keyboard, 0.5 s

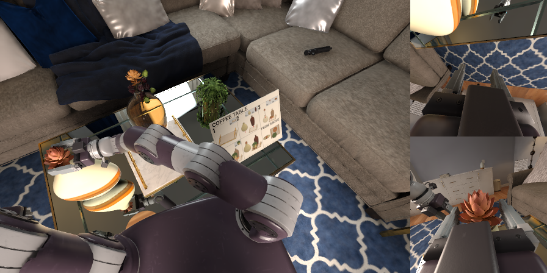R -523 625 301, -96 -1 -29, -29 0 96, 91. L -615 730 104, -35 93 11, 16 17 -97, 60. Base. Camera 982, 0 84 53, 100 0 0

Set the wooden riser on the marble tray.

R> d5 f22 w2 z3 L> d7 f74 s24 i10 e5 j4
